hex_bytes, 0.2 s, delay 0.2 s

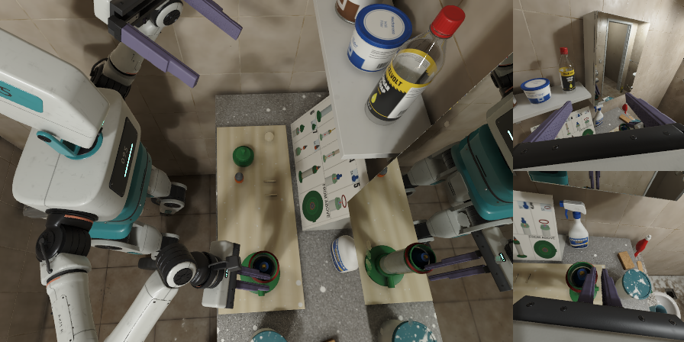R 41 779 26, 65 75 -9, -9 -4 -100, 14. L -56 379 357, 82 32 -47, -43 -19 -88, 128. Base. Camera 1048, 3 93 37, 100 -3 0

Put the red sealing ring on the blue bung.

8117F67527EB7EF7F494B800800800800800800000800800800
